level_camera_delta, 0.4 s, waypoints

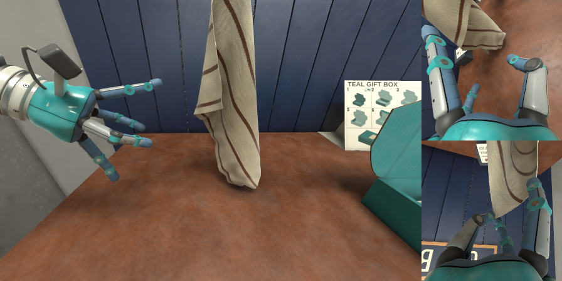R 60 -143 327, -8 68 73, -84 -43 32, 0, tips 0 0 123, 76 0 122, 0 8 126, -75 0 122. L -127 109 232, 73 55 39, 50 -5 -87, 70, tips 0 42 124, 93 0 111, 0 -42 124, -95 0 110. Base. Head 0 28. Camera 322, 0 47 88, 100 0 0

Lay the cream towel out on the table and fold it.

R501501503498520515500t500517488i501500500m500470479r500500500 L496496505505504498501t500500500i503500497m500500500r498500498 B500500500 E500500
